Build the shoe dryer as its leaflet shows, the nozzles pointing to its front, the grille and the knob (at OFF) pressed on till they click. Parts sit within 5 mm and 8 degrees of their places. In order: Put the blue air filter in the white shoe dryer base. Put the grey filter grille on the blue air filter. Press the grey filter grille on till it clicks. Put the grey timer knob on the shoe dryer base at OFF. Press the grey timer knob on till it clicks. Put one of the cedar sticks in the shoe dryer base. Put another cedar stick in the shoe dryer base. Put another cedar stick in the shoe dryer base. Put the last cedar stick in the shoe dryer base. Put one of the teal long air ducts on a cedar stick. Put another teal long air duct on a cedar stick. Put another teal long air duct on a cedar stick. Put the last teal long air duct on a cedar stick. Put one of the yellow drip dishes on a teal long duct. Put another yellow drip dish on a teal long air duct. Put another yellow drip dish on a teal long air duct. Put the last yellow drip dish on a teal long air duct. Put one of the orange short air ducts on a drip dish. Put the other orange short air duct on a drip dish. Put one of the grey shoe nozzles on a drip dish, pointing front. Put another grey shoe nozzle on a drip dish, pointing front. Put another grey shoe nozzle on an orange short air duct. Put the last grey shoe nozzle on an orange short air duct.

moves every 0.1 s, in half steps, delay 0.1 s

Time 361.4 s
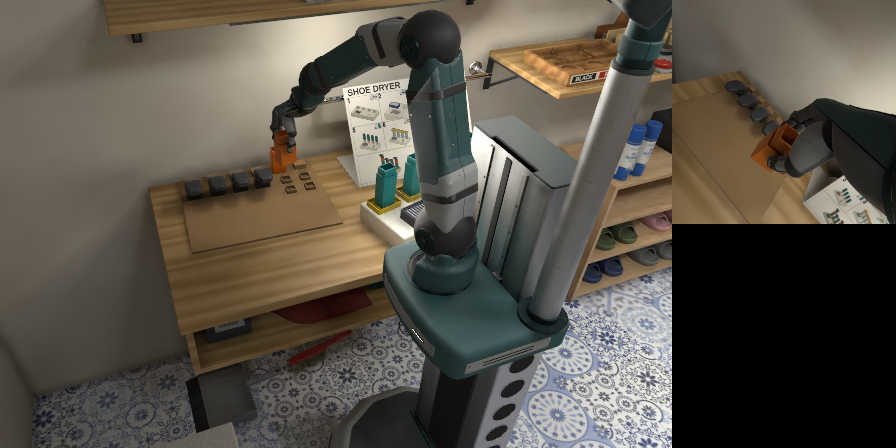C538 R469671553496600496445501583030t514525624i523570625m506570625e538576472

B481500500
B473500500
B465500500
B459500500
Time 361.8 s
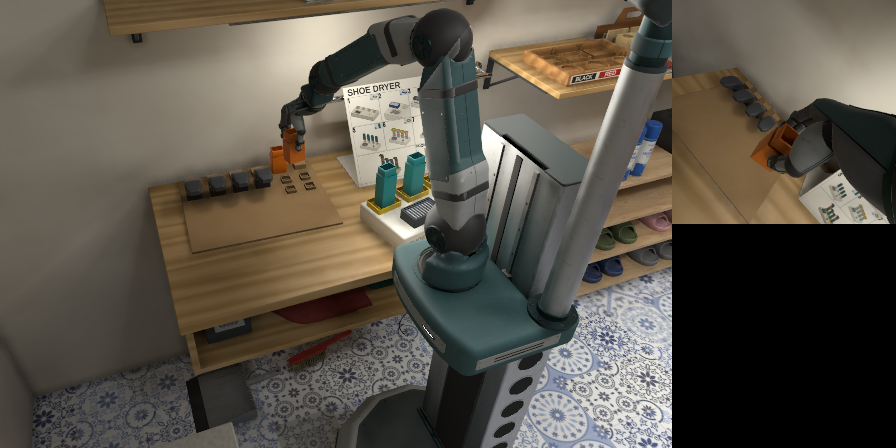C538 R476671556496600496445501583030t514525624i523570625m506570625e545576474

B453500500
B446500500
B441500500
B437500500
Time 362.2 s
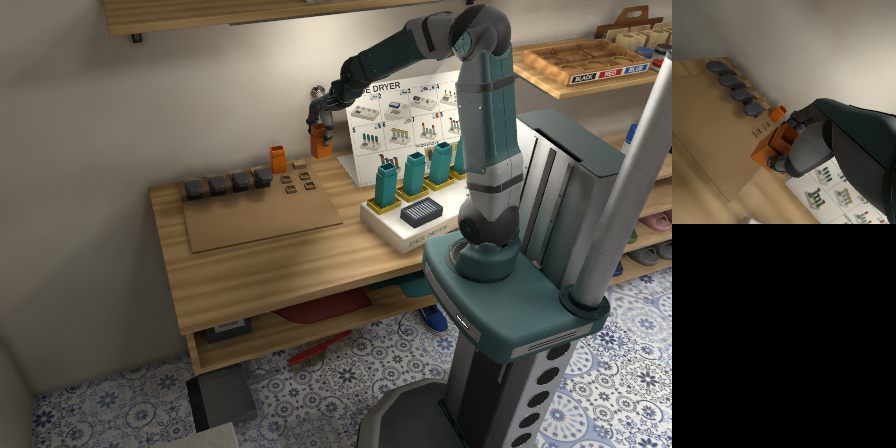C538 R498671564496600496445501583030t514525624i523570625m506570625e570576484

B434500500
B431500500
B429500500
B428500500
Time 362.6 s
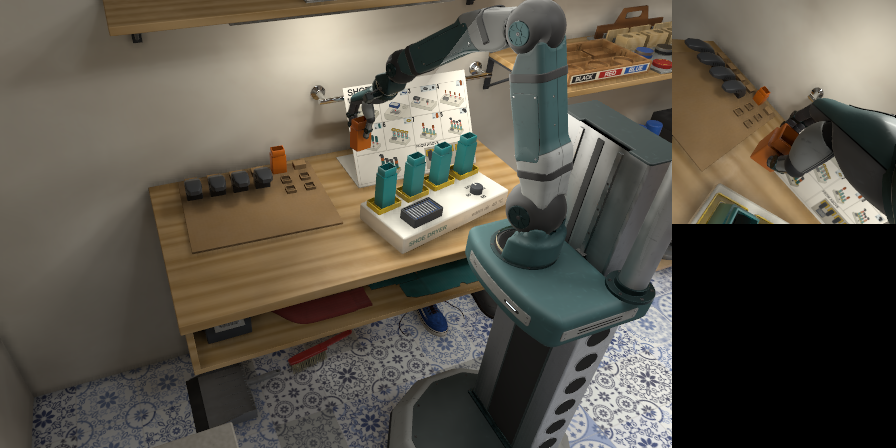C538 R521671573496600496445501583030t514525624i523570625m506570625e590576492

B428500500
B429500500
B431500500
B433500500
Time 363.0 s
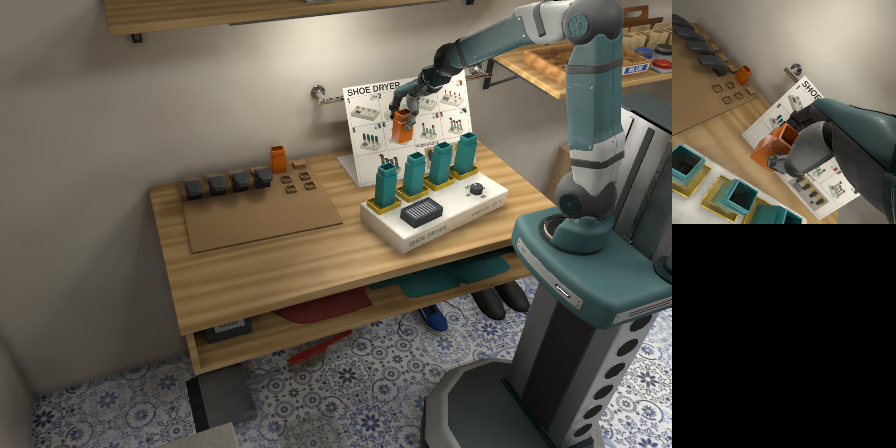C538 R554671586496600496445501583030t514525624i523570625m506570625e626576506

B437500500
B441500500
R498500498500500500500 B447500500
B453500500
